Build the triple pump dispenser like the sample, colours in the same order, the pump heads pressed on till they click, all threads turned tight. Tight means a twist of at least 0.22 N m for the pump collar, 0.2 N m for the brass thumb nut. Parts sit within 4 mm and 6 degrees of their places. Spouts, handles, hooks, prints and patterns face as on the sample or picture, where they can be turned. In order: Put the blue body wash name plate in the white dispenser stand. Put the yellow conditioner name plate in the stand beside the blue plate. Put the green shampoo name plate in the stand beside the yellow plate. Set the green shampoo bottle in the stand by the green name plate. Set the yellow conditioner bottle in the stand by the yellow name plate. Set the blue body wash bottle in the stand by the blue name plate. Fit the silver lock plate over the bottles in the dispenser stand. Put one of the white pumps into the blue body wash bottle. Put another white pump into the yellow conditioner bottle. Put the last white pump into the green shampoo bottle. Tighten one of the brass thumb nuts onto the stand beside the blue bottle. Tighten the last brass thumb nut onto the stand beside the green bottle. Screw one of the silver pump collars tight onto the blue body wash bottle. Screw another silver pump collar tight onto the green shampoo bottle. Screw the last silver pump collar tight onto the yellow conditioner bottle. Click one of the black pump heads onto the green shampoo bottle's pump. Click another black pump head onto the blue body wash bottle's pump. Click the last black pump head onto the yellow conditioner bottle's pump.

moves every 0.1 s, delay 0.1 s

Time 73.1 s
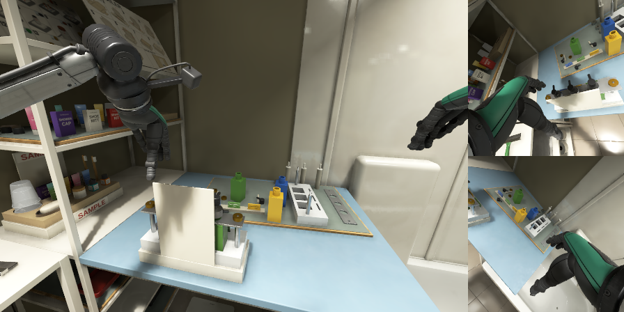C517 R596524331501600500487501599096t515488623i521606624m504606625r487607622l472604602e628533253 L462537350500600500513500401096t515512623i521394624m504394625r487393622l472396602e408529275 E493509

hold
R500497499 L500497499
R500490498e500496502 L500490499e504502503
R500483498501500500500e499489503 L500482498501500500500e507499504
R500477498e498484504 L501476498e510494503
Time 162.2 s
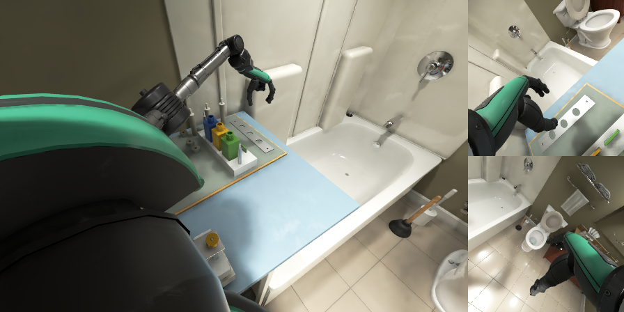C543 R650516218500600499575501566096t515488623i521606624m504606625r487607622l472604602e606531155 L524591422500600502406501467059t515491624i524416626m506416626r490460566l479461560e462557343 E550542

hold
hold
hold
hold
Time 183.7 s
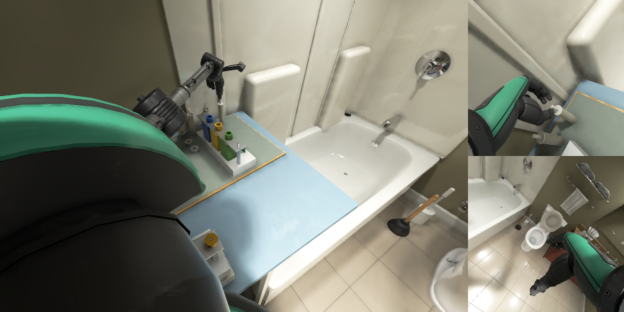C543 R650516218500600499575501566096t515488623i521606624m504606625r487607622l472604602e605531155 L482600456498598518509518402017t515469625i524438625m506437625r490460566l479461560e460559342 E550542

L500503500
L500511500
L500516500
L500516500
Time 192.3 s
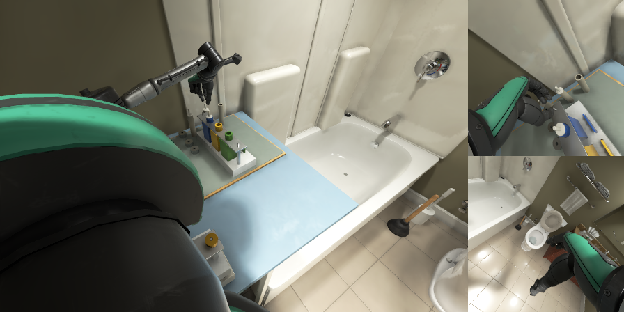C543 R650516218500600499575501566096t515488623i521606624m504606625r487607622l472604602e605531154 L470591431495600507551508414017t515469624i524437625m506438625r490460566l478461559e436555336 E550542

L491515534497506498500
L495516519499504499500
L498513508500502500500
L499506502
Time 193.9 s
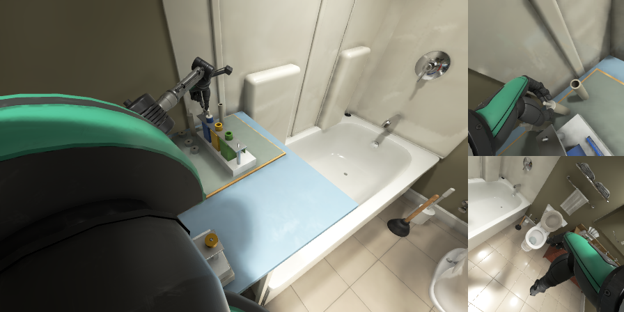C543 R650516218500600499575501566096t515488623i521606624m504606625r487607622l472604602e605531154 L466608445499600501543501410017t515469624i524437625m506438625r490460566l478461559e452561340 E550542

L500499500t500496500i500504500m500504500
hold
Li500505500m500504500
Lt500497500i500505500m500505500
Lt500497500i500505500
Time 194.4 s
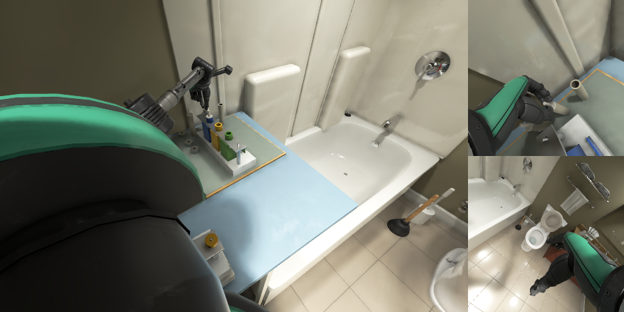C543 R650516218500600499575501566096t515488623i521606624m504606625r487607622l472604602e605531154 L466608445499600501543501410008t515465624i524442625m506442625r490460566l478461559e453561341 E550542

Lt500497500i500505500m500505500
Lt500497500i500505500m500505500
Lt500498500
Lt500497499i499501499m500501499r500500499
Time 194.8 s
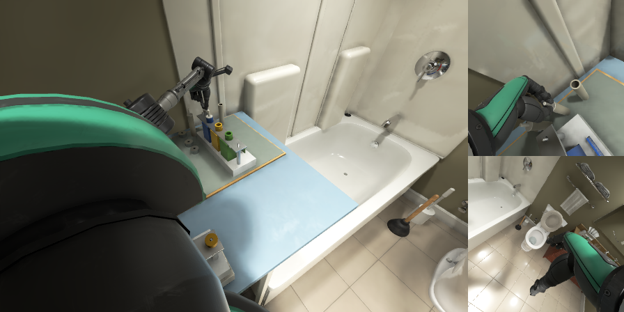C543 R650516218500600499575501566096t515488623i521606624m504606625r487607622l472604602e605531154 L466608445499600501543501410001t515463624i524447626m507447626r490460566l478461559e453561341 E550542

Lr500500497l501499498
Lt500494499i499502499m500503499
Lt500495499i499503499r500500497l501500497
Ll500500498
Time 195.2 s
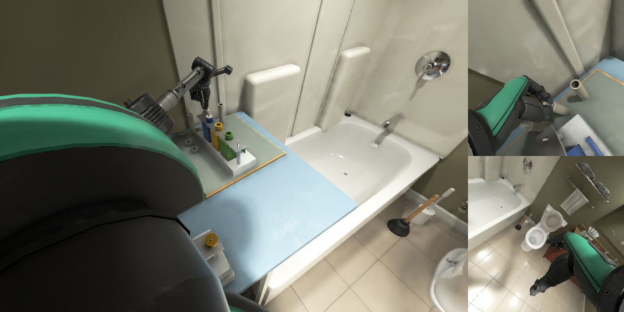C543 R650516218500600499575501566096t515488623i521606624m504606625r487607622l472604602e605531154 L466608445499600501543501410000t515462624i524447625m507447626r490460563l479460557e453561341 E550542

hold
Lr500499498
L500493500
L500480500
L500467500
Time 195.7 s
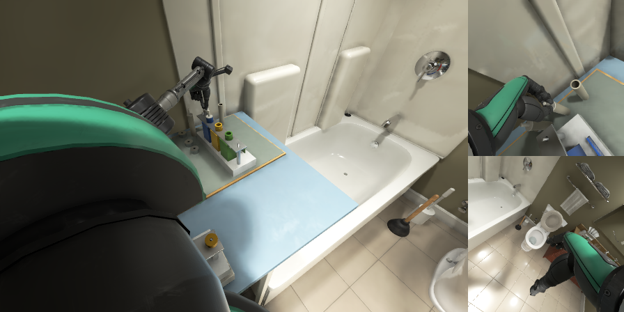C543 R650516218500600499575501566096t515488623i521606624m504606625r487607622l472604602e605531154 L466607445499600501543501410000t515462625i523448625m507448626r490459561l479460555e452561341 E550542

L500459500
L500455500
L500454500
L498455494
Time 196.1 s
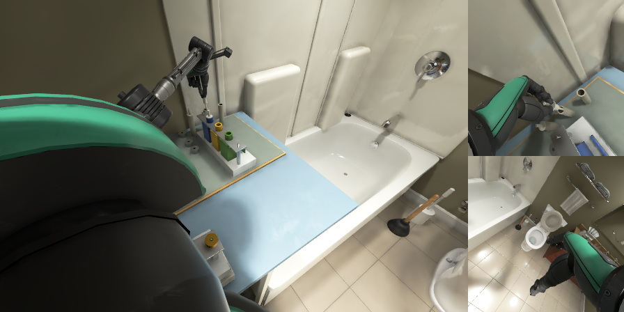C543 R650516218500600499575501566096t515488623i521606624m504606625r487607622l472604602e605531154 L466590446499600501543501410000t515462624i523448625m507448626r490459561l479460555e452556342 E550542

L496456483e480488497
L491464471e461488490
L488477459e443479480
L491487451500499500500t500495498i500503499m499503498l500500499e438459473
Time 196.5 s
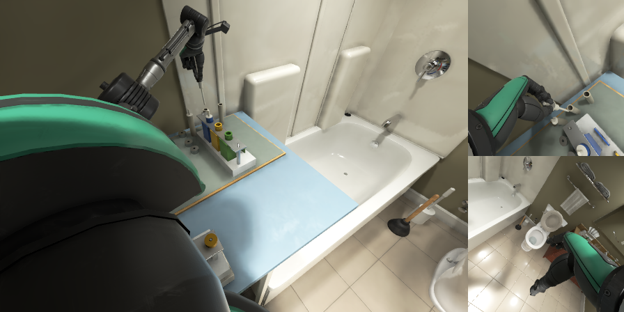C543 R650516218500600499575501566096t515488623i521606624m504606625r487607622l472604602e605531154 L464572439499600501543501410000t515462625i523448625m507448626r490459561l479460555e443550340 E550542

L501492449499496500500e452444472
L512496453498492499500e475456481
L520499461498486499500
L526499470498482499500
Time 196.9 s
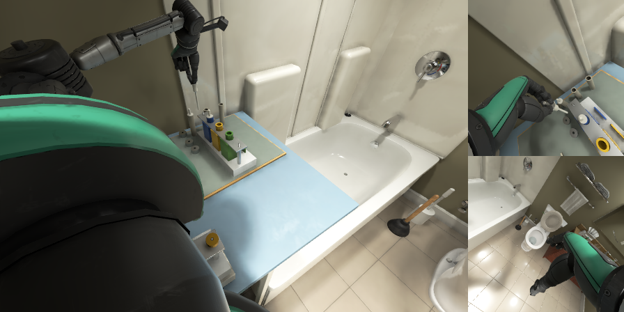C543 R650516218500600499575500566096t515488623i521606624m504606625r487607622l472604602e606531155 L465568419499600502548502412000t515461624i524448625m506448625r490459560l478460555e424531330 E550542

L530500477499480500500
L528500482499482500500
L521501488499488499500e526525513
L515501492499493500500e513500507
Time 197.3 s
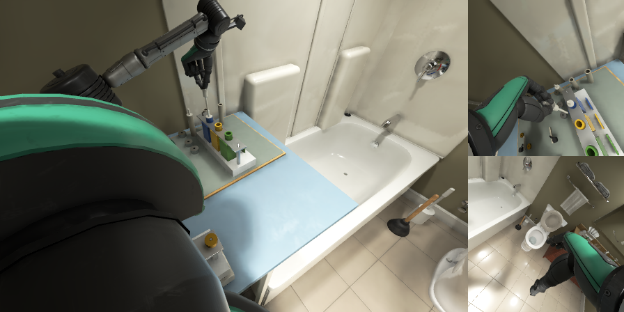C543 R650516218500600499575501566096t515488623i521606624m504606625r487607622l472604602e605531154 L476567408499600501570501429000t515461624i524448625m506448625r490459560l478460555e432546336 E550542

L512500492500494500500e507489505
L511500493500494500500e503484503
L510501494499494500500e504483503
L508505496499494500500e503486503
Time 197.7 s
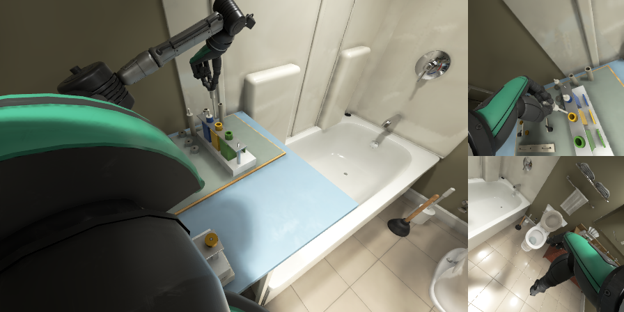C543 R650516218500600499575501566096t515488623i521606624m504606625r487607622l472604602e606531155 L482568404500600501577501436000t515461624i524448625m506448625r490459560l478460555e436543338 E550542

L506512496500493500500
L503512497500495500500
hold
L501501500
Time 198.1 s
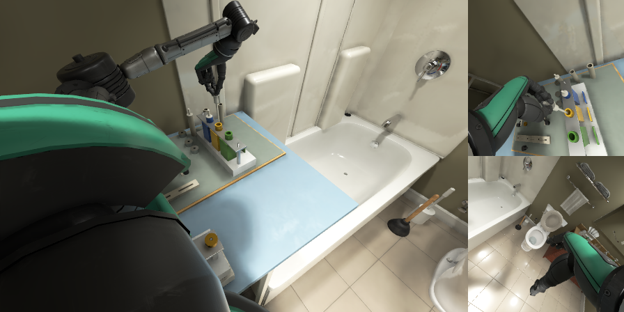C543 R650516218500600499575501566096t515488623i521606624m504606625r487607622l472604602e605531155 L484571403500600500582500443000t515461624i524448625m506448625r490459560l478460555e438540339 E550542

hold
hold
L498501500
L496504501
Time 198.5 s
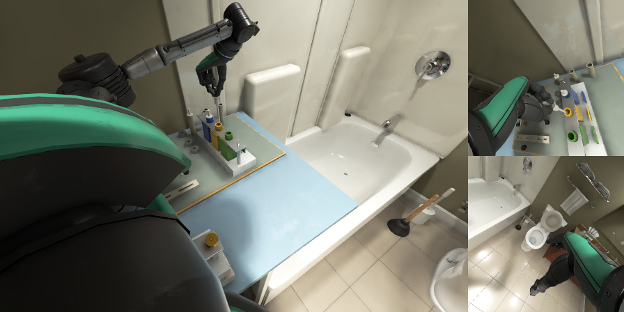C543 R650516218500600499575501566096t515488623i521606624m504606625r487607622l472604602e606531155 L485572403500600500582500443000t515461624i524448625m506448625r490459560l478460555e438540339 E550542

L496506502500499499500
L498508501
L499510500500500500500
L500513499
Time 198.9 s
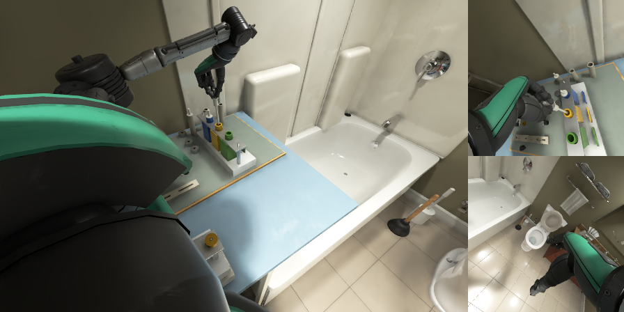C543 R650516218500600499575501566096t515488623i521606624m504606625r487607622l472604602e605531155 L483574403501600500583499444000t515461624i524448625m506448625r490459560l478460555e437540339 E550542

L501516499
L501520499
L501522500
L500522499
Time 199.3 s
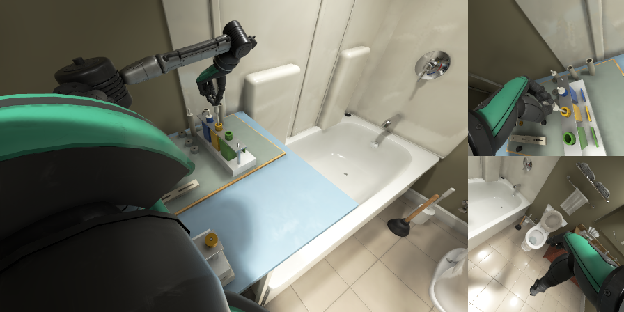C543 R650516218500600499575501566096t515488623i521606624m504606625r487607622l472604602e605531155 L484581403500600500583500444000t515461624i524448625m506448625r490459560l478460555e436541338 E550542

L500520499
L501516500
L501512500
L500510500
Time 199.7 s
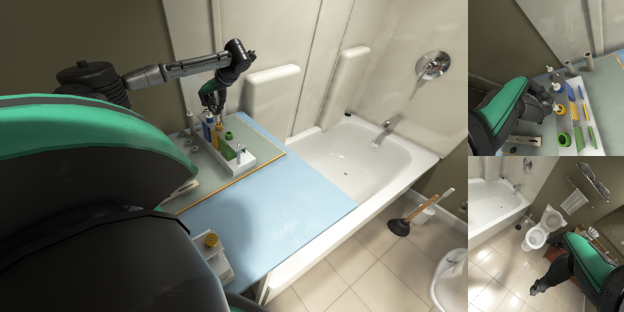C543 R650516218500600499575501566096t515488623i521606624m504606625r487607622l472604602e605531154 L484590403500600500583500444000t515461624i524448625m506448625r490459560l478460555e436543338 E550542

L500509499
L500509499
L500511500
L500513500
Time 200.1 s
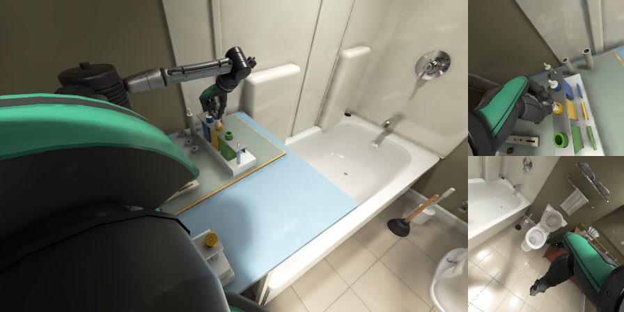C543 R650516218500600499575501566096t515488623i521606624m504606625r487607622l472604602e605531154 L484595403500600500583500444000t515461624i524448625m506448625r490459560l478460555e436544338 E550542

L500511499
L501508500
L501506500
hold
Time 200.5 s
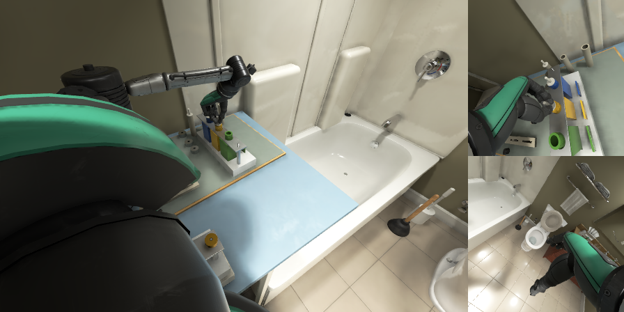C543 R650516218500600499575501566096t515488623i521606624m504606625r487607622l472604602e605531154 L484599403500600500583500444000t515461624i524448625m506448625r490459560l478460555e437544338 E550542

L500501500
hold
hold
Lt500496499
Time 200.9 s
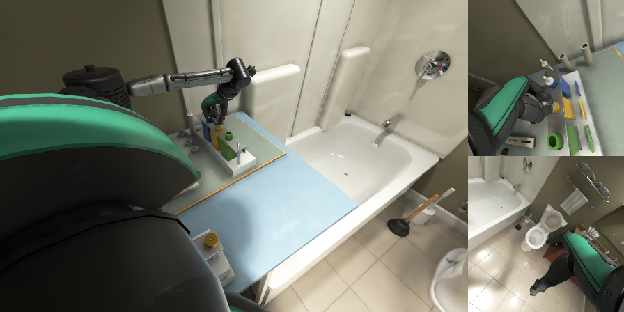C543 R650516218500600499575501566096t515488623i521606624m504606625r487607622l472604602e605531155 L484600403500600500583500444000t515461624i524448625m506449625r490459560l478460555e437545338 E550542

Lt500497500i499501500m500500499r500500501l501500501
Lt500501500i500496500m500496500r500500502l501500502
Lt500505500i501492500m500491500l500500503
Lt500507500i501492500m500491501r500500502l500500503
Li499493500m500493500r500500502
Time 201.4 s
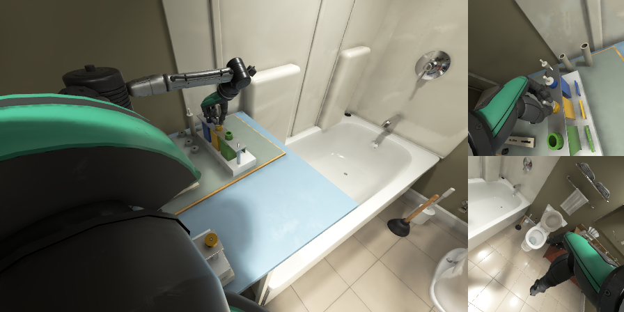C543 R650516218500600499575501566096t515488623i521606624m504606625r487607622l472604602e605531155 L484600403500600500583500444007t515464624i525442625m506442625r490459562l478460557e437545338 E550542

Li499497500m500497500r500500502
Lr500500502l500500501
hold
L500493499r500501501
L499483499t500501500i500499500r500501501
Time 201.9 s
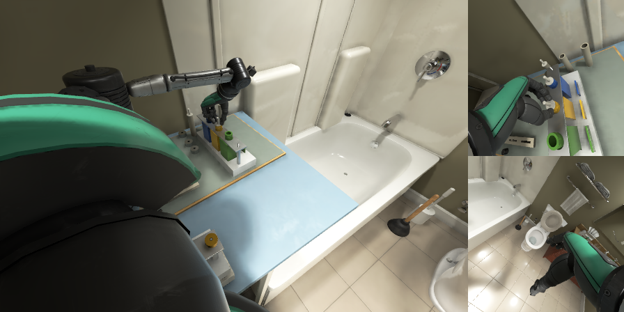C543 R650516218500600499575501566096t515488623i521606624m504606625r487607622l472604602e605531155 L484600403500600500583500444016t515468624i524438625m506438625r490459565l478460559e437545338 E550542

L493476506500499500500
L484475515500498500500
L475482524500496500500
L468492530500496500500
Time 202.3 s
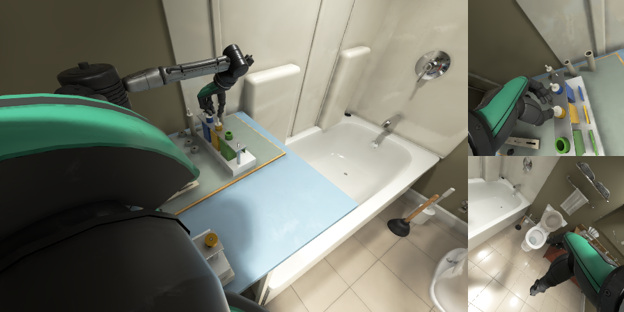C543 R650516218500600499575501566096t515488623i521606624m504606625r487607622l472604602e605531155 L481592406500600500584500445017t515469624i524437625m506438625r490460566l478460559e436543338 E550542

L465498533500496500500
L464499533500496500500
L464501533500496501500e507499503
L464504533501495501500e511498505
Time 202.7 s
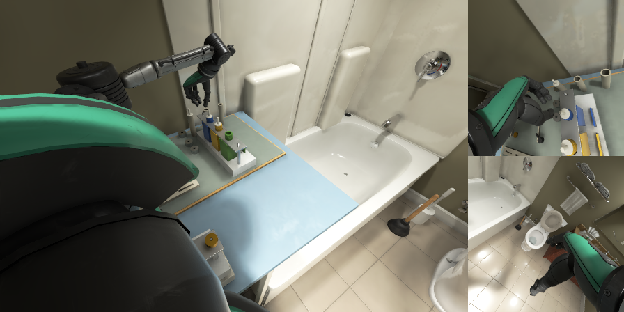C543 R650516218500600499575501566096t515488623i521606624m504606625r487607622l472604602e606531154 L466589419501600499587499451017t515469624i524437625m506438625r490460566l478460559e437543338 E550542

L468509530501495500500e514502505
L473518525501496500500
L481522518501497501500
L491521509
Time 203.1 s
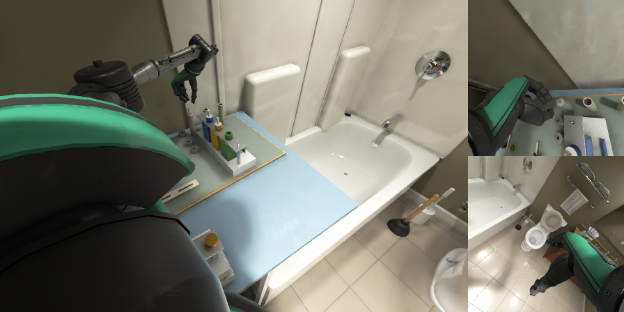C543 R650516218500600499575501566096t515488623i521606624m504606625r487607622l472604602e605531155 L452594431501600499590499457017t515469624i524437625m506438625r490460566l478460559e443544341 E550542

L498514503
L499506500
hold
hold
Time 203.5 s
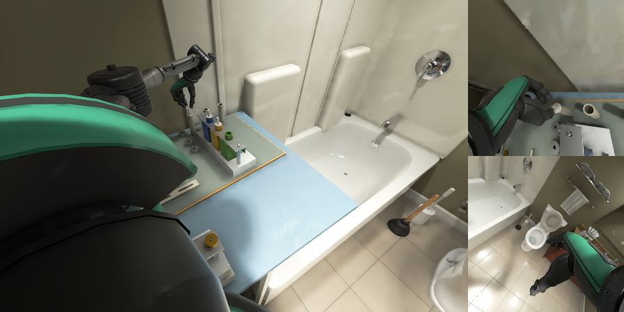C543 R650516218500600499575501566096t515488623i521606624m504606625r487607622l472604602e605531154 L449600434500600500591500458017t515469624i524437625m506438625r490460566l478460559e445546342 E550542

L500501500500499500500
L500509500
L501517500
L501518500
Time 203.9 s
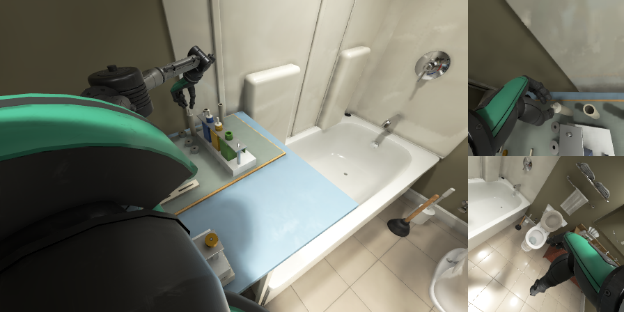C543 R650516218500600499575501566096t515488623i521606624m504606625r487607622l472604602e605531155 L449601434500600500591500459017t515469624i524437625m506438625r490460566l478460559e446546342 E550542

L501515500
L500508500
hold
L500500500
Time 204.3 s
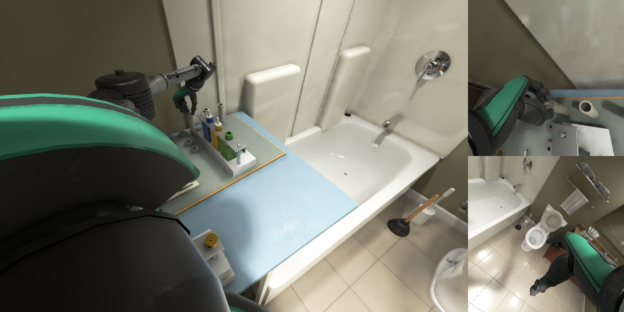C543 R650516218500600499575501566096t515488623i521606624m504606625r487607622l472604602e605531154 L450608434500600500591500458017t515469624i524437625m506438625r490460566l478460559e447548342 E550542

L500500500t500495500i500504500m500504500
hold
Lt500495500i500504500m500504500
Lt500496500i500505500m500504500
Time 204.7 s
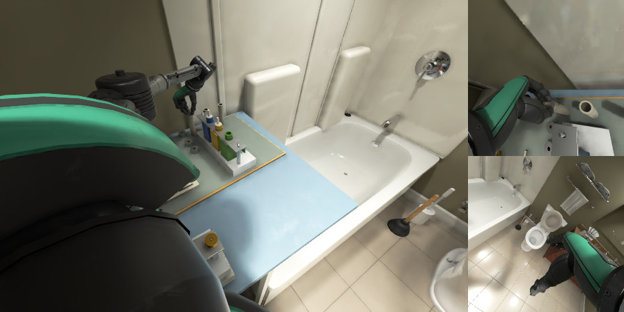C543 R650516218500600499575501566096t515488623i521606624m504606625r487607622l472604602e605531154 L450608434500600500591500458009t515465624i524441625m506441625r490460566l478460559e447548342 E550542

Lt500496500m500504500
Lt500496500i500505500m500504500
Lt500496500i500505500m500504500
Lt500499500m500502500
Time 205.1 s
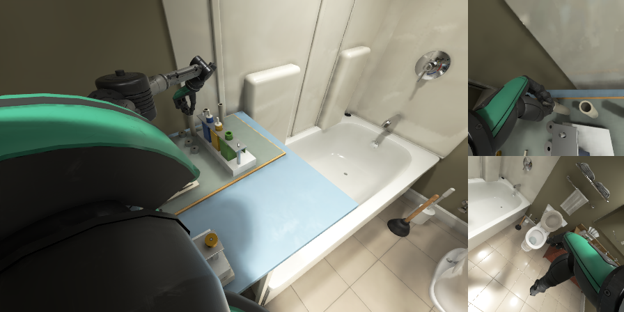C543 R650516218500600499575501566096t515488623i521606624m504606625r487607622l472604602e605531155 L450608434500600500591500458001t515461625i524445626m506445625r490460566l478460559e447548342 E550542

Lt500495498i499501499m500501499r500500499
Lr500500497l501500498
Lt500493498i499503499m500503499
Lr500500497l501500497
